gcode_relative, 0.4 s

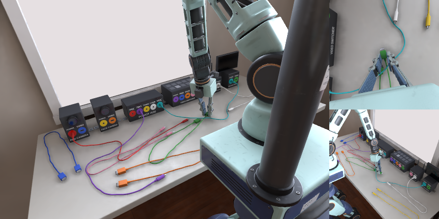R 415 -113 818, 10 -23 -97, -90 -44 1, 19. Base. Camera -208 390 1303, 79 -36 -50, -46 -88 -10

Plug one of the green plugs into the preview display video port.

G91 G1 X21.9 Y-59.4 Z71.8 A0.0 B0.0 C9.6 S0.0
